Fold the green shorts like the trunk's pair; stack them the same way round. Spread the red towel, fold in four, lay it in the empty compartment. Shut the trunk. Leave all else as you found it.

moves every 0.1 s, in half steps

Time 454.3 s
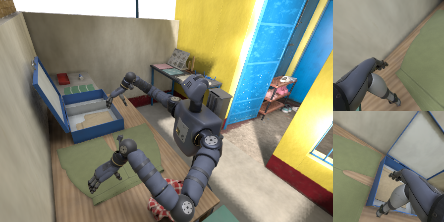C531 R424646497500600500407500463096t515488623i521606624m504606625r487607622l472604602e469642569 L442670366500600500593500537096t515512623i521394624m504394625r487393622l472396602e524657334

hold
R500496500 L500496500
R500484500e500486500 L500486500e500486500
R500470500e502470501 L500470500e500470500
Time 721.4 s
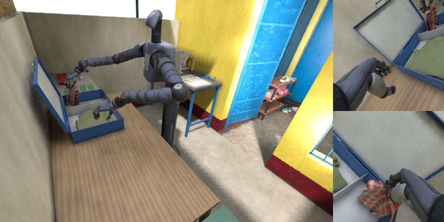C531 R311651568488598487434482427000t515544622i524558626m503560627r488551622l472552609e388605648 L410647461470595500595530502040t515480624i521426626m504426626r487425622l472423610e522586438

R539532518503508497500
R539532518503508497500
R541532519503506497500
R542532521503506497500
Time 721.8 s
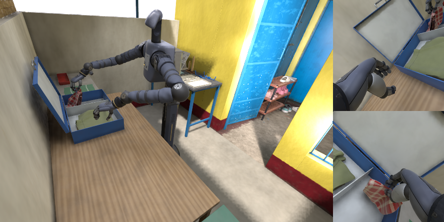C531 R319658572490599490430485430000t515544622i524558626m503560627r488551622l472552609e393608655 L410647461470595500595530502040t515480624i521426626m504426626r487425622l472423610e522586438

R542534521503506497500
R543536524503506495500
R545538526505506495500
R544540530505508495500
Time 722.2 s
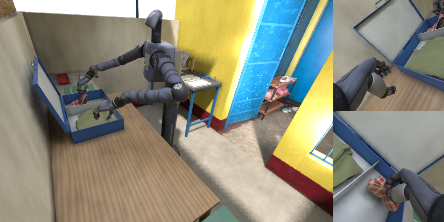C531 R327665577492599492427489433000t515544622i524558626m503560627r488551622l472552609e398611661 L410647461470595500595530502040t515480624i521426626m504426626r487425622l472423610e522586438

R543540532503508495500
R543538532504506493500
R540534529506506493500
R537532526505506495500
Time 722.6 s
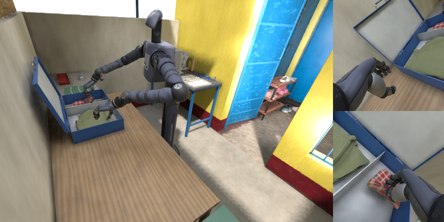C531 R338674584496600496422495437000t515544622i524558626m503560627r488551622l472552609e403613667 L410647461470595500595530502040t515480624i521426626m504426626r487425622l472423610e522586438

R533530523506506493500
R531530523506504491500
R532528521506502491500e506496510
R530528520506502491500
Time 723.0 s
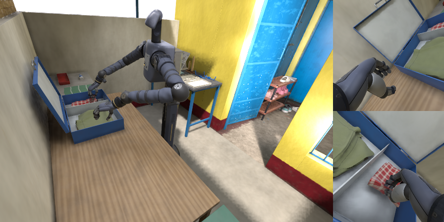C531 R345681590501600501420502440000t515544622i524558626m503560627r488551622l472552609e406613670 L410647461470595500595530502040t515480624i521426626m504426626r487425622l472423610e522586438

R527526522507502489500m501488494
R528526520507502489500
R525522517506504491500
R521518514506504491500
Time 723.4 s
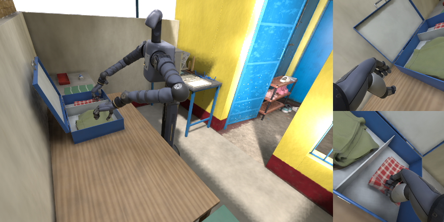C531 R351686594508599506419510442000t515544622i524558626m503560626r488551622l472552609e408613671 L410647461470595500595530502040t515480624i521426626m504426626r487425622l472423610e522586438

R516514510506502491500
R511512507506502491500
R505506503
R502502501502500499500
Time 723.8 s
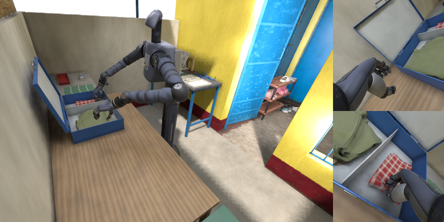C531 R354688596514599509419517444000t515544622i524558626m503559626r488551622l472552609e407613671 L410647461470595500595530502040t515480624i521426626m504426626r487425622l472423610e522586438

hold
R500498500
hold
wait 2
R498500501
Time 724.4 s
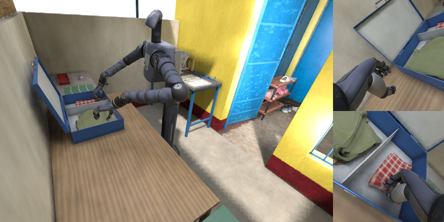C531 R354688596514599510419517443000t515544622i524558626m503559626r488551622l472552609e407613671 L410647461470595500595530502040t515480624i521426626m504426626r487425622l472423610e522586438

hold
R500498500
hold
hold
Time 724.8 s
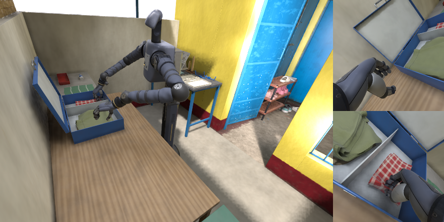C531 R354688596514599510419517443000t515544622i524558626m503559626r488551622l472552609e407613671 L410647461470595500595530502040t515480624i521426626m504426626r487425622l472423610e522586438

R500500500501500498500t504525487m501488495
Rt503515493i496487495m501492496r500503500l500503501
R500500500501500498500t501500499i497496498m501497498r500507500l499507500
R500498500502500499500t501491502i498501499m501500499r500507500l500508500
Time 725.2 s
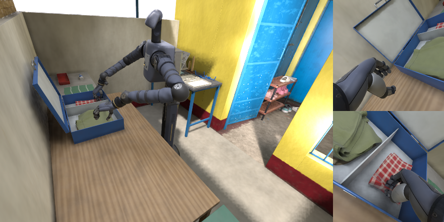C531 R354688596515598510420518444001t514543623i522558626m504559626r488554622l472555609e407613671 L410647461470595500595530502040t515480624i521426626m504426626r487425622l472423610e522586438

R500498500503500497500t501487502i499504499m500503499r500508500
R502498501t501489502l501506500
R500498500501500498500t500491501i500506501m500505500r500507500l500507500
R500496500502500499500t500496500l500506500
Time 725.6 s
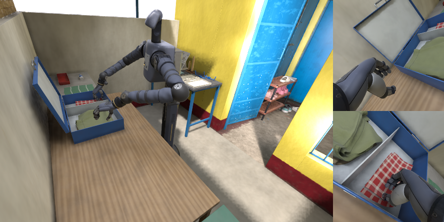C531 R354688596517598512420520444018t515530625i521563625m504563625r488562622l472564609e406613670 L410647461470595500595530502040t515480624i521426626m504426626r487425622l472423610e522586438

R500496500502500499500t500496499i500505500m500505500r500505500l500506500
R500496500501500498500t500498500i500503500m500503500l500503500
R500490500t500498500i500503500m500503500r500503500l500503500
R500484500t500498500i500502500m500502500l500502500
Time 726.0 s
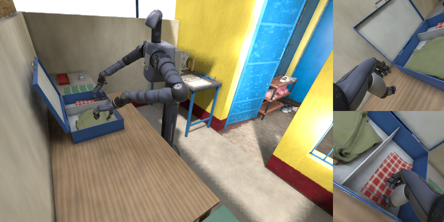C531 R354687596518598512420522444026t515526624i521567626m504567625r488568622l472570609e406613670 L410647461470595500595530502040t515480624i521426626m504426626r487425622l472423610e522586438

R498476499r500502500
R498470499i500501500m500501500l500502500
R497464497499500502500t500499500m500501500l500501500
R497462497
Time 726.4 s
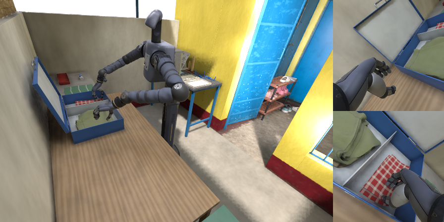C531 R354680596517598512420521444029t515525624i521569625m504569625r488569622l472572609e405611671 L410647461470595500595530502040t515480624i521426626m504426626r487425622l472423610e522586438

R493456494497500503500
R490450491494500507500
R485442486494500507500
R482438481496500507500
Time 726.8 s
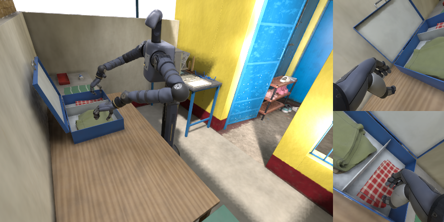C531 R351670594513599509419516443030t515524624i521569625m504569625r488569622l472572609e404608672 L410647461470595500595530502040t515480624i521426626m504426626r487425622l472423610e522586438

R479436478496500507500
R479440478494500507500e485484494
R482448481494500509500e486482496
R487460486494500507500e492490498
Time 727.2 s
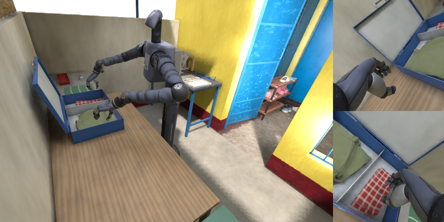C531 R347657589507600505418509443030t515524624i521569625m504569625r488569622l472572609e401604671 L410647461470595500595530502040t515480624i521426626m504426626r487425622l472423610e522586438

R494478492497500503500
hold
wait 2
R500500500
R500498500 L500498500
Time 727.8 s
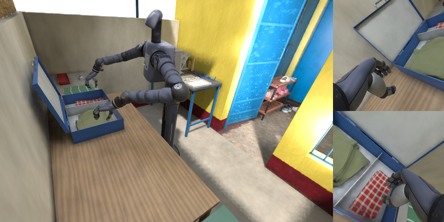C531 R346654588506600504418507443030t515524624i521569625m504569625r488569622l472572609e401604671 L410647461470595500595530502040t515480624i521426625m504426626r487425622l472423610e522586438

R500490500e500490500 L500492500e500492500
R500478500e500478500 L500478500e500478500
R500464500e500464500 L500464500e500464500
R500452500e500456500 L502452501e500454500
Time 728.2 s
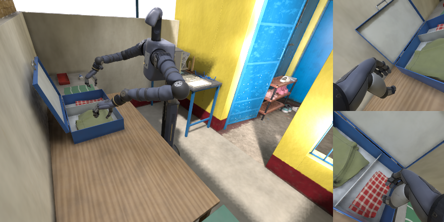C531 R346649588506600504418507443030t515524624i521569625m504569625r488569622l472572609e401599671 L410642461470595500595530502040t515480624i521426625m504426626r487425622l472423610e522582438

R500444500e499452502 L502444501e501446498
R502452501e499456502 L500450500e501452498
R502460501e500460500 L498458499e500458500
R500460500e500458500 L500462500e500460500
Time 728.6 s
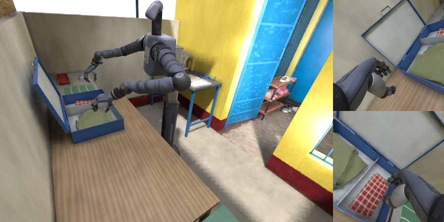C531 R346638588506600504418507443030t515524624i521569625m504569625r488569622l472572609e401590671 L410631461470595500595530502040t515480624i521426626m504426626r487425622l472423610e522571438

R498458499e500458500 L500460500e500458500
R499460502e500458500 L500458500e500458500
R500460500e502458501 L500458500e500460500
R500466500e502460501 L500464500e501464502
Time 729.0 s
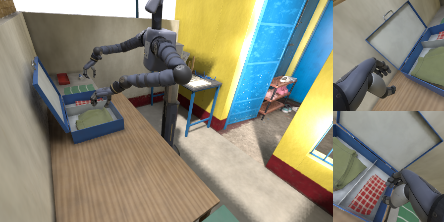C531 R346629588506600504418507443030t515524624i521569625m504569625r488569622l472572609e401580671 L410622461470595500595530502040t515480624i521426626m504426626r487425622l472423610e522562438

R500476500e502468501 L500478500e501476502
L502492501
hold
hold
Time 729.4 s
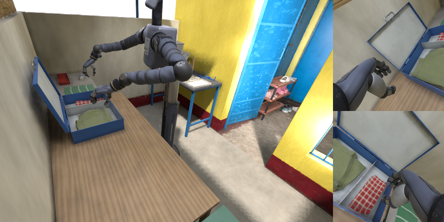C531 R346627588506600504418507443030t515524624i521569625m504569625r488569622l472572609e401576671 L410619461470595500595530502040t515480624i521426626m504426626r487425622l472423610e522559438

hold
hold
R501480488496500507500i500501500r500501500 L500498500
R498460475490500514500t500499500m500501500l500501500
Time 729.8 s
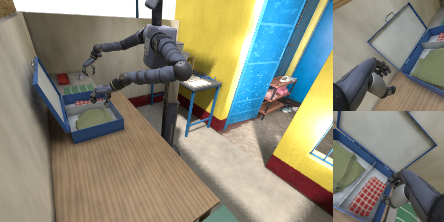C531 R345624586502600502418503443030t515524624i521569626m504569625r488570622l472572609e401576671 L410619461470595500595530502040t515480624i521426626m504426626r487425622l472423610e522559438

R497448466490502516500
R496444460490502514500i500501500r500501500
R492440452490500516500
R488436449490500516500t500499500l500501500
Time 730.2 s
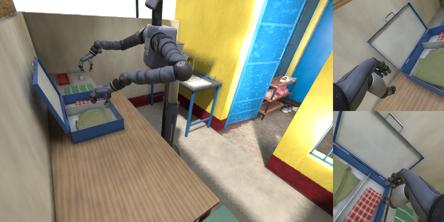C531 R343611576490599494418489444032t515524624i521570626m504570625r488571622l472573609e399577668 L410619461470595500595530502040t515480624i521426626m504426626r487425622l472423610e522559438

R489434447490500516500
R487434447490502516500m500501500
R486436445490502514500
R486440443490500514500t500499500i500501500r500501500
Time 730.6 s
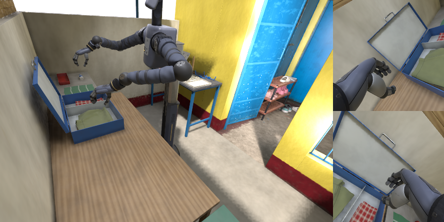C531 R340597564480597487420476446033t515523624i521570626m504571625r488571622l472573609e394577660 L410619461470595500595530502040t515480624i521426626m504426626r487425622l472423610e522559438

R486446445488500515500e478496459
R483450446488500515500
R479454447490500514500
R475456444493502513500l500501500
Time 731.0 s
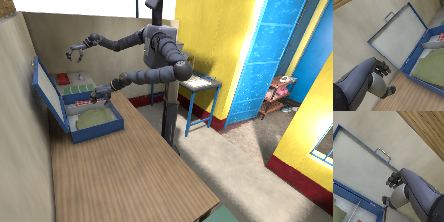C531 R336586552469593479423463448034t515522624i521571626m504571625r488572622l472573609e389577651 L410619461470595500595530502040t515480624i521426626m504426626r487425622l472423610e522559438

R471458439493502513500
R467460436493500513500
R466460433493500513500
R464460433493502513500m500501500
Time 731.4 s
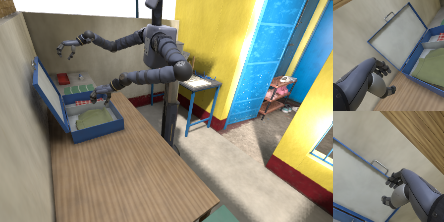C531 R328577537461589475426454451034t515522624i521571626m504571625r488572622l472574609e384576637 L410619461470595500595530502040t515480624i521426626m504426626r487425622l472423610e522559438

R463464437491502512500
R464468439491500512500
R467472446493500513500
R471474451493500513500t500499500i500501500r500501500l500501500e495488457
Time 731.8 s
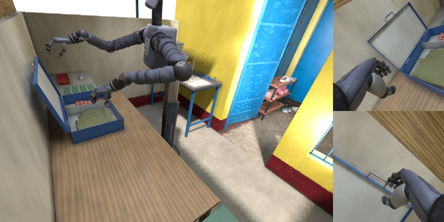C531 R320570524454583470430445454034t515522624i521571626m504572625r488572622l472574609e382574623 L410619461470595500595530502040t515480624i521426626m504426626r487425622l472423610e522559438

R477482461493502513500e498494468
R481486470493502513500
R490494485494500507500
hold
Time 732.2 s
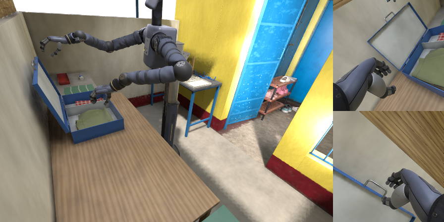C531 R317568518448579466434439457036t514522624i521572626m504572625r488573622l472575609e382573618 L410619461470595500595530502040t515480624i521426626m504426626r487425622l472423610e522559438

hold
hold
hold
hold
R489504487t501500500i500499500r500499500l500499500
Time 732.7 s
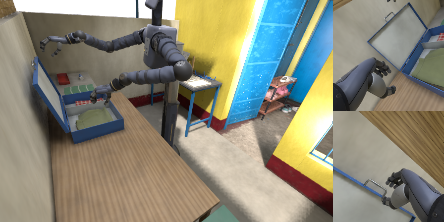C531 R317568519448579466434438457036t514522624i521572626m504572625r488573622l472575609e382573618 L410619461470595500595530502040t515480624i521426626m504426626r487425622l472423610e522559438

R478510474t501501500r500498500
R470516465t501505499i500497499m500499499
R465518460t500502500i500498500m500498500l500498500
R466516458t500503500i500498500m500499500
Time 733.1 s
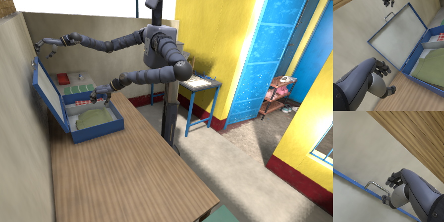C531 R310571512449579466434439457031t515525624i521570625m504571625r488571622l472574609e382572610 L410619461470595500595530502040t515480624i521426626m504426626r487425622l472423610e522559438

R467516460t500500501m500498501r500499500
R473514468t500503500i500498500m500499500
R479510476t500499500i499500500
R489504487i500501500
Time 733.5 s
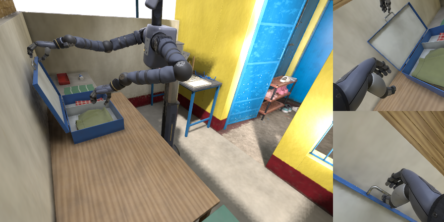C531 R305574505449579466434439457028t515526624i521568625m504570625r488570622l472572609e383569600 L410619461470595500595530502040t515480624i521426626m504426626r487425622l472423610e522559438

Ri500501500
hold
hold
hold
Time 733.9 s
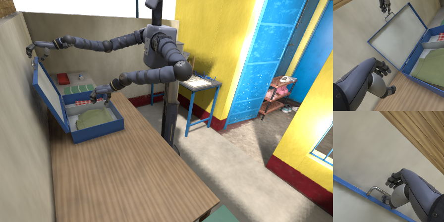C531 R304574504448579466434438457030t515524624i521569625m504570625r488570622l472572609e383569599 L410619461470595500595530502040t515480624i521426626m504426626r487425622l472423610e522559438

hold
R493510496
R486520492r500499500l501499500
R484526490t500505500i500497500m500499500
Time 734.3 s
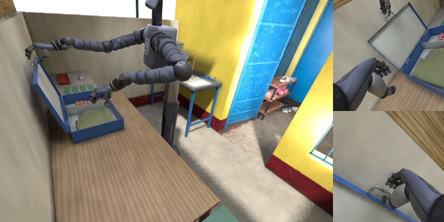C531 R302577503448579466434438457030t515524624i521569625m504570625r488570622l472572609e384569598 L410619461470595500595530502040t515480624i521426626m504426626r487425622l472423610e522559438

R485526488t500499500i500499500m500501500
R488522491t500499500m500499500
R491514494t500498500i500501500
Rm500499500
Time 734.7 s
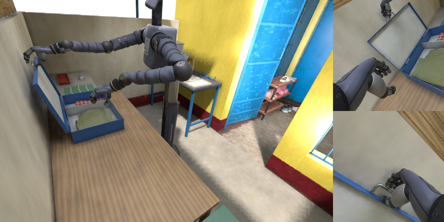C531 R299581501449579466434439457029t515524624i521568625m504569625r488569622l473572609e385569594 L410619461470595500595530502040t515480624i521426626m504426626r487425622l472423610e522559438

hold
R499500502
Rt500501500i500499500r500496500l500496500
Rt500508498i500495499m500498499
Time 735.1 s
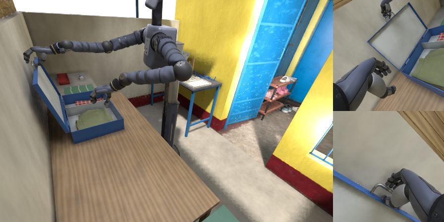C531 R299581501448579466434438457029t515525624i521568625m504569625r488567622l473569609e385569594 L410619461470595500595530502040t515480624i521426626m504426626r487425622l472423610e522559438

Rt500503500i500497500m500497500
Rt500506499i500497499m500498500
Rt501514496i500493498m500496499
Rt500501500i500499500m500499500
